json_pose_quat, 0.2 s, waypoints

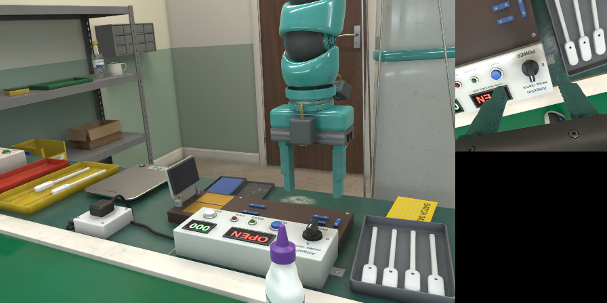R 647 -384 136, 0 1 -100, 40 92 1, 66. Camera 1230 -417 374, -94 -15 -29, -14 99 -7
{"arm": {"position": [0.647, -0.384, 0.136], "rotation": [0.001, -0.204, -0.979, -0.006], "gripper": 0.066}}

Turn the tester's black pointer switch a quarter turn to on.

{"arm": {"position": [0.648, -0.385, 0.144], "rotation": [0.004, -0.204, -0.979, -0.005]}}
